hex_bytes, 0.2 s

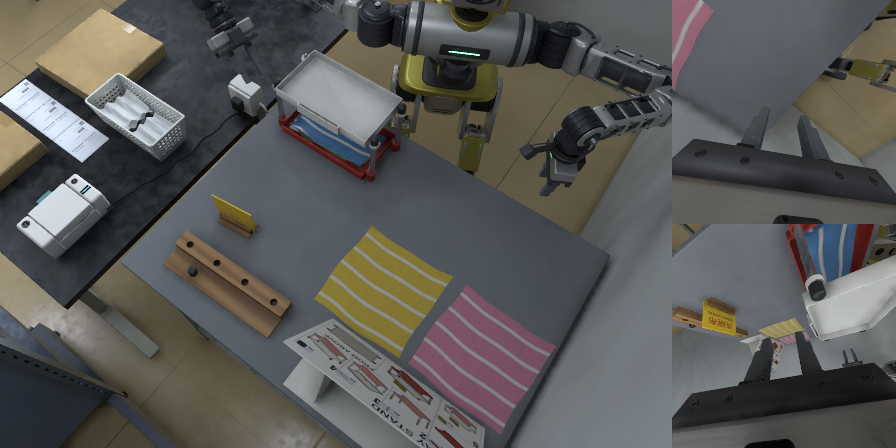R -213 992 921, 46 69 -55, 77 -1 64, 32. L 474 1023 622, 0 100 0, 16 0 99, 41. Base. Camera 1236, -1 89 45, 100 1 0

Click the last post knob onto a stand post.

7CF6EA88191B7F58F8B64800800800800800800A16800800800
